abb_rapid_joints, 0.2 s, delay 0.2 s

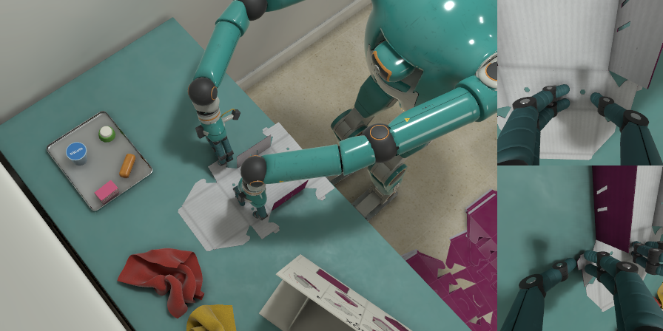R joints 83 44 -56 64 91 -75 -53, 620 -129 29, 4 38 -92, 8 92 39, 12, tips 0 -15 145, 12 14 147, -12 14 147. L joints 105 15 -88 27 100 -78 -59, 643 36 18, 1 0 -100, 2 100 0, 30, tips 0 24 146, 12 -24 147, -12 -23 146. Torso joints 436. Base. Camera 1073 480 1624, -28 -31 -91, -79 61 4
T_ROB_R: MoveAbsJ [82.7,44.3,-55.6,64.2,91.4,-75.1,-53.0], vmax, fine, tool0;
T_ROB_R: g_MoveTo 11.6;
T_ROB_R: Set_thumb [0.0,-14.7,145.2];
T_ROB_R: Set_index [11.5,13.7,147.0];
T_ROB_R: Set_middle [-11.5,14.3,146.9];
T_ROB_L: MoveAbsJ [104.5,14.9,-88.4,26.8,100.4,-78.2,-58.5], vmax, fine, tool0;
T_ROB_L: g_MoveTo 30.0;
T_ROB_L: Set_thumb [0.0,24.0,145.7];
T_ROB_L: Set_index [11.5,-23.6,146.8];
T_ROB_L: Set_middle [-11.5,-22.7,146.0];
Set_torso [436.2];
Set_base [0.0,0.0,0.0];

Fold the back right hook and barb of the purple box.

T_ROB_R: MoveAbsJ [90.5,38.6,-65.3,59.8,84.8,-81.3,-46.0], vmax, fine, tool0;
T_ROB_R: g_MoveTo 11.3;
T_ROB_R: Set_thumb [0.0,-15.0,145.3];
T_ROB_R: Set_index [11.5,13.6,147.0];
T_ROB_R: Set_middle [-11.5,14.3,146.5];
T_ROB_L: MoveAbsJ [104.3,14.6,-88.6,26.4,100.3,-78.0,-58.6], vmax, fine, tool0;
T_ROB_L: g_MoveTo 29.5;
T_ROB_L: Set_thumb [0.0,24.0,146.0];
T_ROB_L: Set_index [11.5,-23.7,147.8];
T_ROB_L: Set_middle [-11.5,-22.8,146.9];
Set_base [0.1,0.0,0.0];
